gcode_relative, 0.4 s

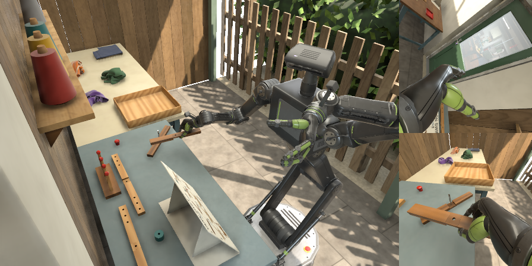R 442 -468 118, 55 -11 -83, -19 -98 1, 16, tips 15 26 124, 15 70 125, 6 45 63, -10 43 56, -22 42 51. L 486 333 649, 97 -26 -2, -24 -91 32, 96, tips 15 12 123, 21 -106 124, 4 -106 125, -13 -107 122, -28 -104 102. Base. Camera 956 790 1151, -36 -71 -60, -88 47 -2

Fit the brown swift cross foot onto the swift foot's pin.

T1 G91 G1 X32.5 Y-59.8 Z2.8 A0.1 B-0.3 C-16.5 S0.8
T2 G91 G1 X0.5 Y-0.2 Z-0.1
